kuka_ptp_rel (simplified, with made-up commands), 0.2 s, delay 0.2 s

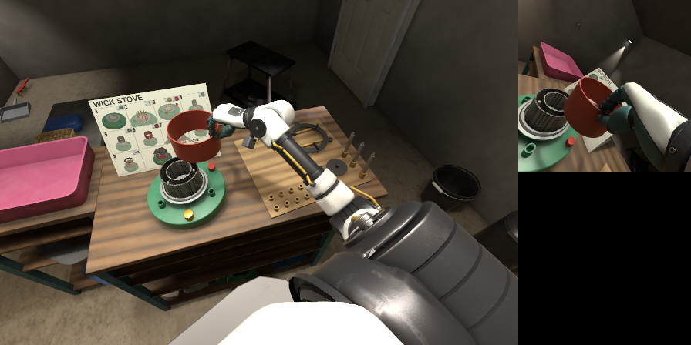R joints 11 33 108 56 -52 -19, 556 -285 277, 44 24 -87, 78 39 50, 0, tips 16 41 124, 24 52 125, 7 53 125, -10 43 56, -21 42 51. Torso joints 459. Base. Head -39 52. Camera 50 -52 775, 48 -38 -79, -62 -78 0

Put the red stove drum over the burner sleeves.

PTP_REL {A1 -1.39, A2 -4.77, A3 2.03, A4 -2.18, A5 -1.65, A6 -2.95}
